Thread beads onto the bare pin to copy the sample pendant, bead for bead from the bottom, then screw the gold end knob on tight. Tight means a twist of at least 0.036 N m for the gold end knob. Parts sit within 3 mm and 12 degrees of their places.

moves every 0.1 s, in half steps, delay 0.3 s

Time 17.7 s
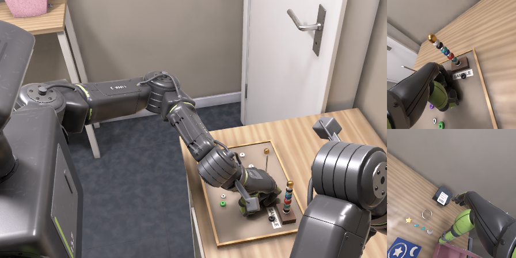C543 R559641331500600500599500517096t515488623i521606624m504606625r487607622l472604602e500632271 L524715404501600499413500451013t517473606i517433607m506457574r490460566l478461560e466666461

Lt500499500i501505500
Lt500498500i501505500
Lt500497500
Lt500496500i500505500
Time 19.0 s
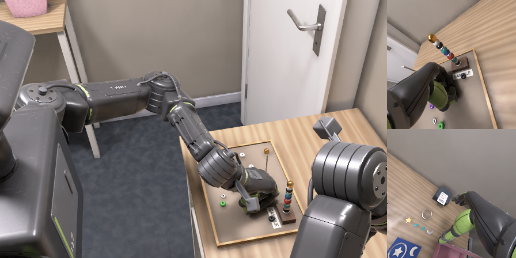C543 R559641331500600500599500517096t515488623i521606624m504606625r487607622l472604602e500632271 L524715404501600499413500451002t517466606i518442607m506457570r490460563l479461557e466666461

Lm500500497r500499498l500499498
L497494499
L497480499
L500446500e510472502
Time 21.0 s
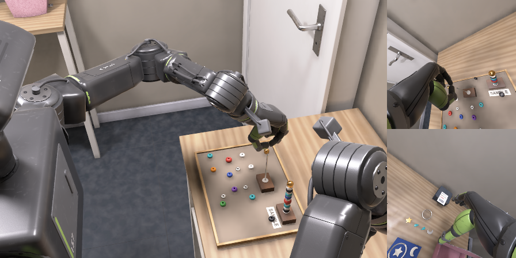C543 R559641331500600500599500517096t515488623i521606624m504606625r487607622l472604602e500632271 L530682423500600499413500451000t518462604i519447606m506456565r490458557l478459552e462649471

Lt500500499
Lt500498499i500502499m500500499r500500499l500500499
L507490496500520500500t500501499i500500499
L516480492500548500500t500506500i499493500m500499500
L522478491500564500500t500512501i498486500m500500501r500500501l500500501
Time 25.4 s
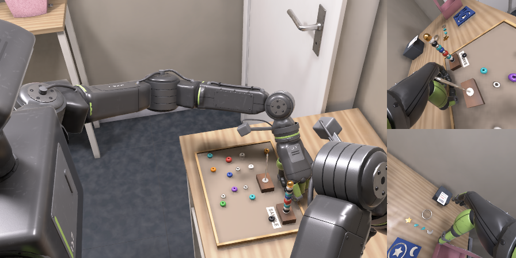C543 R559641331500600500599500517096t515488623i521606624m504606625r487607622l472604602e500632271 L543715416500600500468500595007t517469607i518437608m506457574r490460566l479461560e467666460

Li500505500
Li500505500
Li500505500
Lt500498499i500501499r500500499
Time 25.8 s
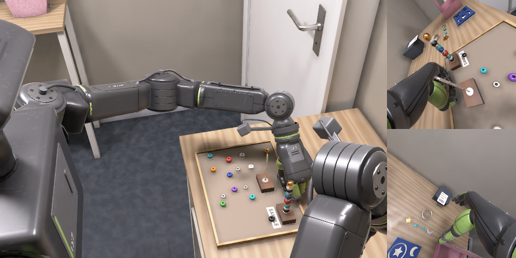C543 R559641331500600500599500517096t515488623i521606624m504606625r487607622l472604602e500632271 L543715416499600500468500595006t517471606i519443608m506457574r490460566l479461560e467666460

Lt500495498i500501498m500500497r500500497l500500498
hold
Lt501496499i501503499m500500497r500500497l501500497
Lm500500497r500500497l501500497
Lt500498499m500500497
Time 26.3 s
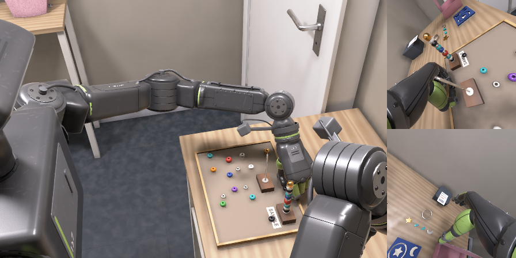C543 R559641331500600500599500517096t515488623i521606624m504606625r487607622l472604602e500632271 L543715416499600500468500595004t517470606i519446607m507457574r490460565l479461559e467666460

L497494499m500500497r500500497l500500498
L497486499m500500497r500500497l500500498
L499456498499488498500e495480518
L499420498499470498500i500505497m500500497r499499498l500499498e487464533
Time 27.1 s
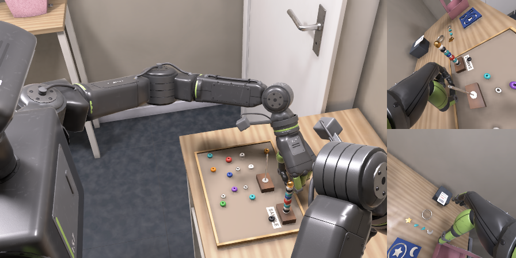C543 R559641331500600500599500517096t515488623i521606624m504606625r487607622l472604602e500632271 L544706416500600500458500591002t518468606i519444608m507457566r490460559l479461554e465661464

L482418509498448501500
L459450520500450500500
L450484525500458500500
L452506521498468501500
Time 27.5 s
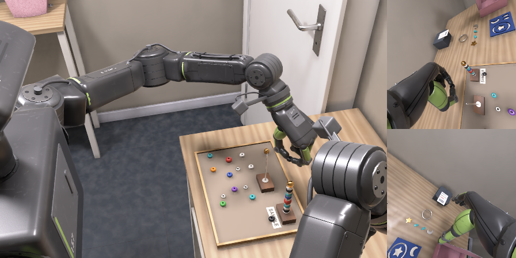C543 R559641331500600500599500517096t515488623i521606624m504606625r487607622l472604602e500632271 L543684416500600500427500568002t518468606i519445608m507456565r490459558l479460553e462652470

L467516514499478503500
L479514508501488502500
L490512503500494500500e490498507
L495508503500498500500
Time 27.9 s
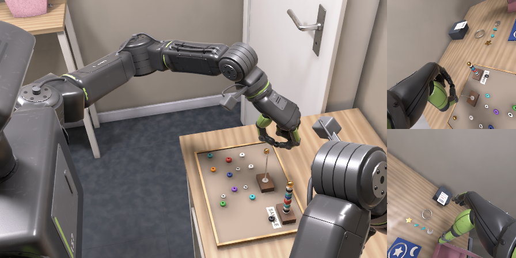C543 R558641331500600500599500517096t515488623i521606624m504606625r487607622l472604602e500632271 L534679420501600499409501542002t518468606i519445608m507456564r490458557l478459552e454649477

hold
L497500499
hold
hold
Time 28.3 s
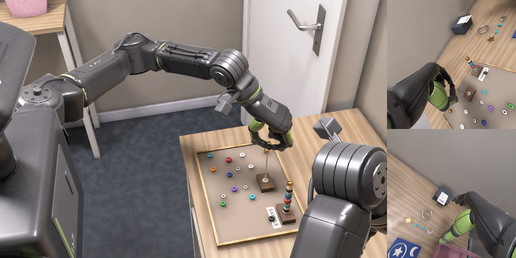C543 R559641331500600500599500517096t515488623i521606624m504606625r487607622l472604602e500632271 L531682422500600499407500536002t518468606i519445608m507456564r490458557l478459552e451649479

hold
L497508499
L496516500
L496518502
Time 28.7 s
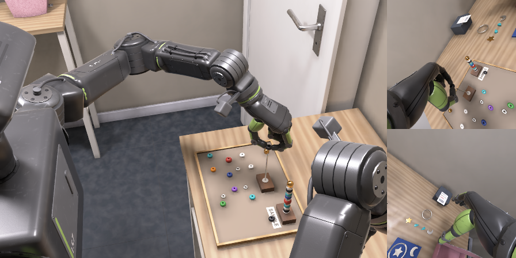C543 R559641331500600500599500517096t515488623i521606624m504606625r487607622l472604602e500632271 L531682422500600499407500536002t518468606i519445608m507456564r490458557l478459552e451649479

L498512501
L499510498
L499512498
L497518499
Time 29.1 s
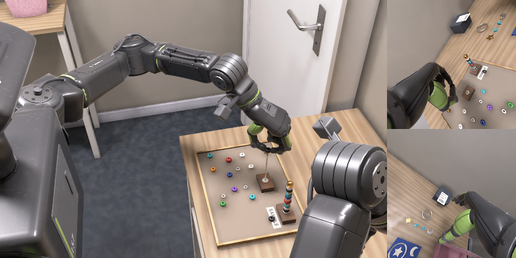C543 R559641331500600500599500517096t515488623i521606624m504606625r487607622l472604602e500632271 L531685422500600499407500536002t518468606i519445608m507456564r490458557l478459552e450650479

L497524499
L497534499
L498544501
L498550501
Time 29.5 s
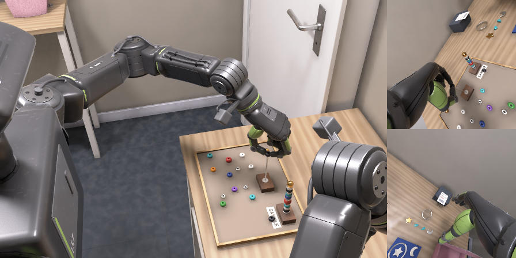C543 R559641331500600500599500517096t515488623i521606624m504606625r487607622l472604602e500632271 L531689422500600499407500536002t518468606i519445608m507456564r490458557l478459552e450652479

L500546500
L499534498t499499499i501505497r500499500
L497520499
hold
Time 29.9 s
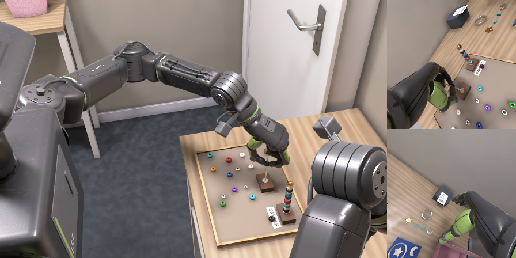C543 R559641331500600500599500517096t515488623i521606624m504606625r487607622l472604602e500632271 L531698422500600499407500536002t518468606i519445608m507456564r490458557l478459552e449656479

L498500501
hold
hold
L497496499t500499500i501504498
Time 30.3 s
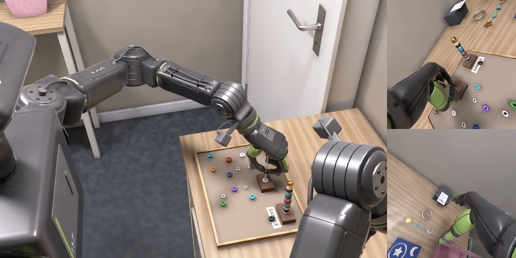C543 R559641331500600500599500517096t515488623i521606624m504606625r487607622l472604602e500632271 L531703422500600499407500536003t517468606i519445608m507456564r490458557l478459552e448658478

L496488497t500499500i500501499
L499454498t500501500i500499500
L499416498t500503499i500497500
L499398498t500506499i500495499e513456500
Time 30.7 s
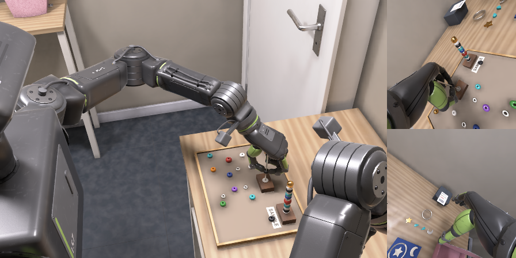C543 R559641331500600500599500517096t515488623i521606624m504606625r487607622l472604602e500632271 L531704422500600499407500536003t517468606i519445608m507456564r490458557l478459552e448658478

L496408502t499508500i498488500m500501504r500502503l500501503
L487464524t500503500i499490500m500501507r500502504
L475528548i499494500m500501507r500501503
L468560562m500500506r500500502l500500502
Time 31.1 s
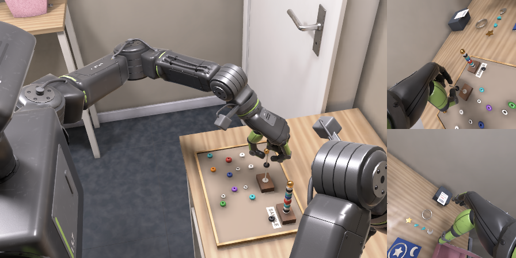C543 R559641331500600500599500517096t515488623i521606624m504606625r487607622l472604602e500632271 L531689422500600499407500536007t517471606i519442608m507456564r490458557l478459552e450652479

L468564562t500499500r500500502
L468562562l500500502
L469558560r500500502
L473554554m500500501r500500502l500500502
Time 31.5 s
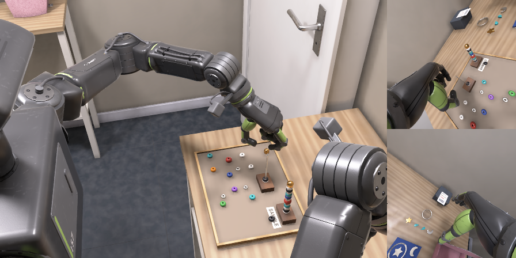C543 R559641331500600500599500517096t515488623i521606624m504606625r487607622l472604602e500632271 L527690431500600500407500536014t517474606i517432608m507457572r490459561l478460555e442651483

L477550543r500500502
L483538529r500500503l501501502
L489526514l501501502
L495516503
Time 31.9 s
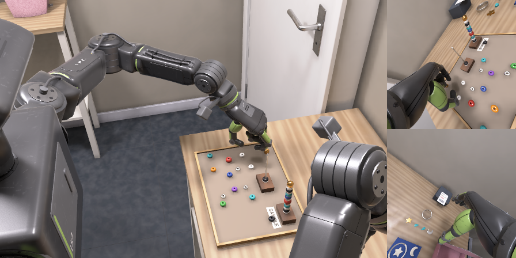C543 R558641331500600500599500517096t515488623i521606624m504606625r487607622l472604602e500632271 L521703444500600499407500536014t517474606i517432608m507457574r490459563l478460557e431653487

L497508499
hold
hold
hold
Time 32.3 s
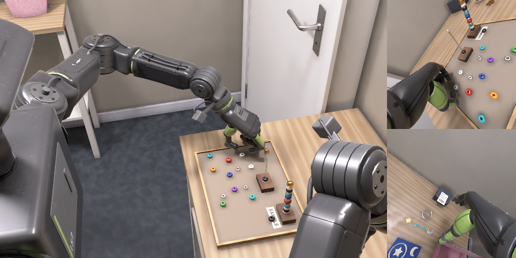C543 R559641331500600500599500517096t515488623i521606624m504606625r487607622l472604602e500632271 L519710448500600499407500536014t517474606i517432608m507457574r490459566l479461560e427654487

L499498498
L499500498
L496512497
L496524497
L498522496
L499510498
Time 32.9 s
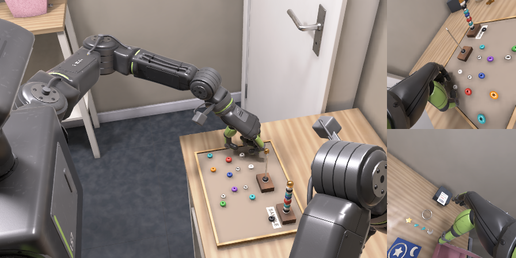C543 R559641331500600500599500517096t515488623i521606624m504606625r487607622l472604602e500632271 L519711448500600499407500536014t517474606i517432608m507457574r490459566l479461560e427654487

hold
L497500499
hold
Li500500501
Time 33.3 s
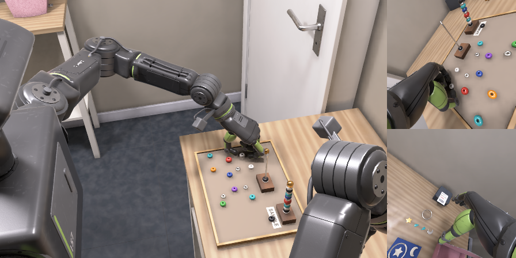C543 R559641331500600500599500517096t515488623i521606624m504606625r487607622l472604602e500632271 L519715447500600499407500536014t517474606i517433607m507457574r490459566l479461560e427655487

Lt500495500i500504501
hold
Li500505500
L498502501i500505500
Lt500499500i500505500
Lt500499500i500504500
Lt500498500i500504500
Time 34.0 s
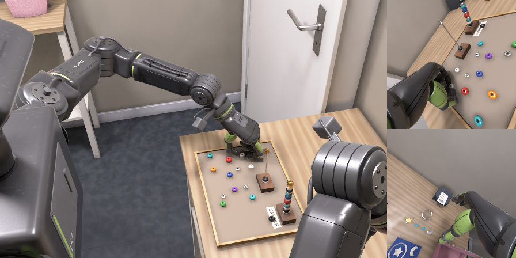C543 R559641331500600500599500517096t515488623i521606624m504606625r487607622l472604602e500632271 L519715447500600499407501536008t517469606i518436608m507457574r490459566l479461560e427655487

Lt500497500i500504500
Lt500496500i500504500
Lt501500500i500500501
Lt501498499i501502499m500500498r500500498l500500498
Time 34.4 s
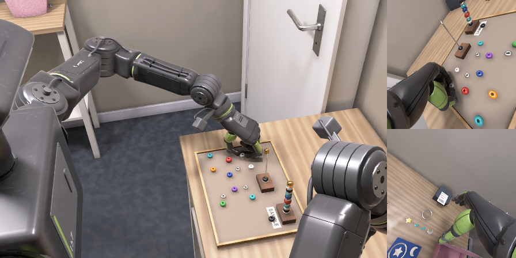C543 R559641331500600500599500517096t515488623i521606624m504606625r487607622l472604602e500632271 L519715448500600499407501536004t517468606i518440607m507457574r490459566l479461560e427655487

Lt501498498i501503498m500500497r500500497
Lt500496498m500500497l501500497
Lm500500497r500500497
Lm500500497r500500497l501500497
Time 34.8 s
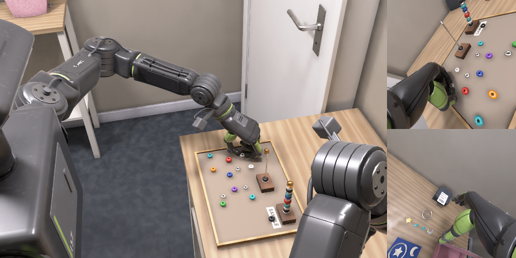C543 R558641331500600500599500517096t515488623i521606624m504606625r487607622l472604602e500632271 L519715448500600499407501536002t518467606i518442608m507457574r490459566l479461559e427655487

Lm500500497
Lm500500497r500500497l500500498
Lm500500497r500500497l500500498
L496498497
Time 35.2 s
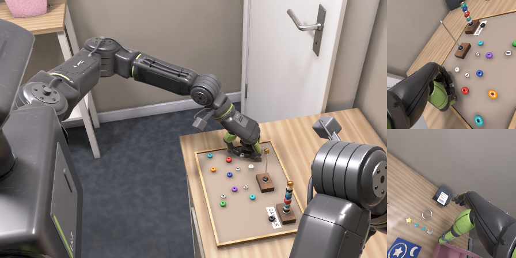C543 R559641331500600500599500517096t515488623i521606624m504606625r487607622l472604602e500632271 L519715448500600499407501536001t518466605i519442607m507457570r490459562l479461556e427655487

L498492496m500499498r500499498l500499499
L501480493
L507454479
L513430462i500504499m500500499r499499499l500499499
